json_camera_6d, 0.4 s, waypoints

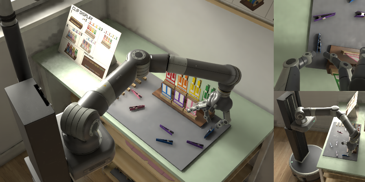R 367 147 1712, -11 78 62, -77 -46 44, 23, tips 0 -24 176, 30 124 157, 0 22 178, -30 123 159. Base. Camera 1361, 0 -72 -69
{"arm": {"position": [0.367, 0.147, 1.712], "rotation": [-0.627, 0.429, -0.650, -0.771, -0.459, 0.441], "gripper": 0.023, "thumb": [0.000, -0.024, 0.176], "index": [0.030, 0.124, 0.157], "middle": [0.000, 0.022, 0.178], "ring": [-0.030, 0.123, 0.159]}, "base": [0.000, 0.000, 0.000]}

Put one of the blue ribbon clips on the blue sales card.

{"arm": {"position": [0.367, 0.173, 1.735], "rotation": [-0.628, 0.435, -0.645, -0.772, -0.452, 0.446], "gripper": 0.023, "thumb": [0.000, -0.024, 0.175], "index": [0.030, 0.124, 0.157], "middle": [0.000, 0.022, 0.178], "ring": [-0.030, 0.125, 0.156]}, "base": [0.000, 0.000, 0.000]}
